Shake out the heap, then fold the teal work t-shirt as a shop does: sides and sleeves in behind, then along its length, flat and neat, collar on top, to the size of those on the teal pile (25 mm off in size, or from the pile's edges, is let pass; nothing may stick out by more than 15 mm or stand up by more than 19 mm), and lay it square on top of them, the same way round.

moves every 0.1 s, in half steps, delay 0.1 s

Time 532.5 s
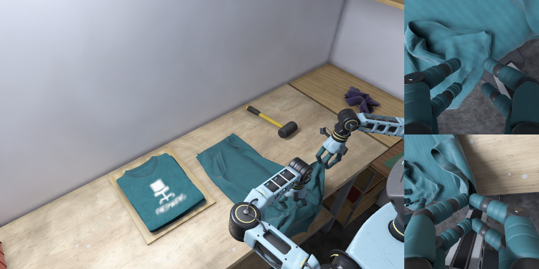C545 R615750454478597486589526538000t518491629i519505628m481505628r481495628e701708446 L577772422502600502599498485026t519521631i519479631m481479631r481521631e522711367

L438496484497486503500
L442498485496488502500
L452498487498490501500
L462498489498492501500
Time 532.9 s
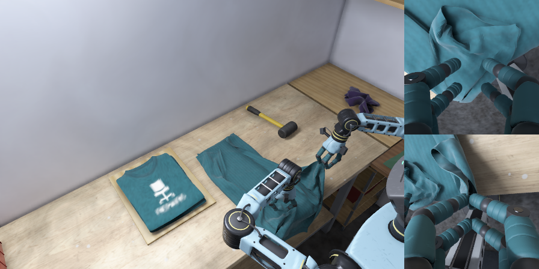C545 R615750454478597486589526538000t518491629i519505628m481505628r481495628e701708446 L566772420501600500600499492026t519521631i519479631m481479631r481521631e517711362

L472498491
L481498493499496503500
L489500496
hold
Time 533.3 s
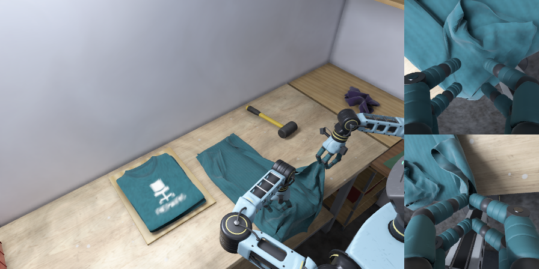C545 R615750454478597486589526538000t518491629i519505628m481505628r481495628e701708446 L562772419500600499600500496026t519521631i519479631m481479631r481521631e515710359

hold
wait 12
L498502496502502499500t500499500
L497504497t500496499i500506499m500506499r500495499
L494508496t500498500i500502500m500502500r500498500
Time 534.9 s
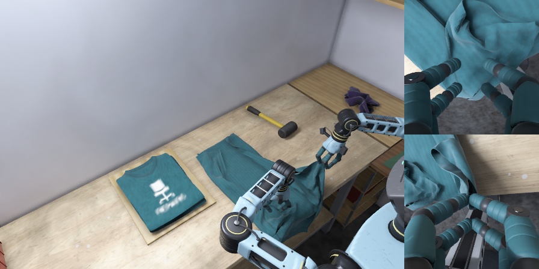C545 R615750454478597486589526538000t518491629i519505628m481505628r481495628e701708446 L561772419500600499600500496026t519521631i519479631m481479631r481521631e515710358

L492512497500504500500t500496499i500506499m500506499r500494499
L490514498500506500500t500499501i500501501m500501501r500499501
L490518498500506500500t500496499i500505499m500505499r500495499
L490520498500506500500t500498501i500501501m500501501r500499501
